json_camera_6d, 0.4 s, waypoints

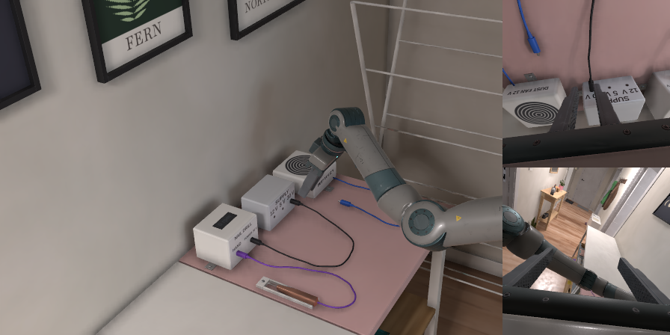R 611 -203 1384, -58 67 -46, -81 -50 31, 128. L 151 57 1813, -32 65 69, -55 46 -69, 30. Camera 1890, -6 -85 -52
{"right": {"position": [0.611, -0.203, 1.384], "rotation": [0.022, -0.552, -0.834, -0.811, -0.498, 0.308], "gripper": 0.128}, "left": {"position": [0.151, 0.057, 1.813], "rotation": [0.772, 0.599, -0.213, -0.552, 0.464, -0.693], "gripper": 0.030}}

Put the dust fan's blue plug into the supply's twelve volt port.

{"right": {"position": [0.611, -0.203, 1.384], "rotation": [0.023, -0.551, -0.834, -0.810, -0.499, 0.308], "gripper": 0.128}, "left": {"position": [0.249, 0.054, 1.832], "rotation": [0.774, 0.595, -0.216, -0.551, 0.466, -0.692], "gripper": 0.030}}
